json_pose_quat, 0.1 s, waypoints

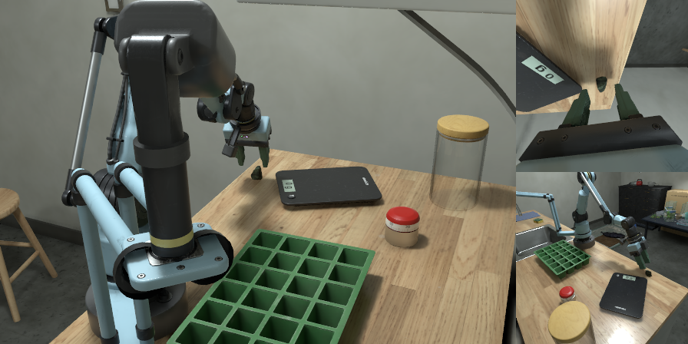R 328 373 62, 24 39 -89, -85 53 0, 46. Camera -48 -764 591, 29 86 -43, 94 -33 -3
{"arm": {"position": [0.328, 0.373, 0.062], "rotation": [0.207, -0.470, 0.850, 0.116], "gripper": 0.046}}

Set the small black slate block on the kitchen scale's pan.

{"arm": {"position": [0.339, 0.392, 0.022]}}
